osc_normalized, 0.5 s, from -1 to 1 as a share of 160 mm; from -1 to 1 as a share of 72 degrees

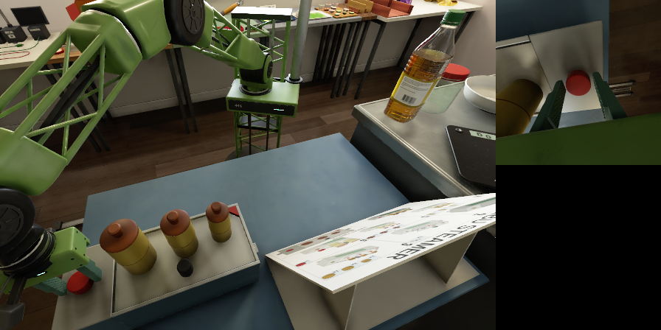R 1090 -159 1041, 0 0 -100, 58 -81 0, 48. Base. Camera 1161 184 1508, -68 -14 -72, -20 98 -1

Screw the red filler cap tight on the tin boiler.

[0.000, 0.000, 0.000, 0.001, 0.000, 0.616, 0.07, 0.000, 0.000, 0.000]
